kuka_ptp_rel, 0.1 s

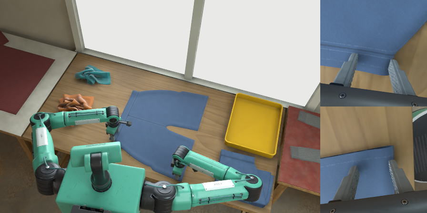R joints 71 72 -96 136 -112 78 -14, 363 -304 24, -1 0 -100, -98 17 1, 50. L joints 71 31 -86 102 73 -88 -29, 544 96 23, -1 0 -100, -98 18 1, 51. Torso joints 608. Base. Camera -481 -283 1780, 59 7 -81, 16 -99 3

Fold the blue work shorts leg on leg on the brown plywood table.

R: PTP_REL {A1 -0.09, A2 -0.01, A3 -0.05, A4 0.00, A5 -0.13, A6 -0.07, A7 0.03}
L: PTP_REL {A1 -0.09, A2 0.04, A3 -0.05, A4 -0.02, A5 -0.10, A6 0.09, A7 -0.04}
